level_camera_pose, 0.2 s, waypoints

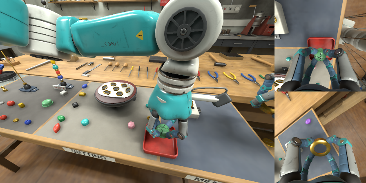R 326 174 193, 8 90 42, 3 42 -91, 44, tips 0 -29 121, 29 0 121, 0 29 122, -28 0 122. L 64 226 160, 0 100 1, 57 1 -82, 23, tips 0 18 122, 19 0 123, 0 -19 122, -19 0 123. Base. Head 26 35. Camera 281, 0 58 81, 100 0 0
R581543298508590542503542409044t500500500i500500500m500500500r500500500 L516557290500600501557501418023t500500500i500500500m500500500r500500500 B500500500 E500500

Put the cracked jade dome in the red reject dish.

R581543298508590542503542409029t500529484i459497472m502461475r539497476 L515561290500600501557501418009t500488494i483501491m500518491r518501491
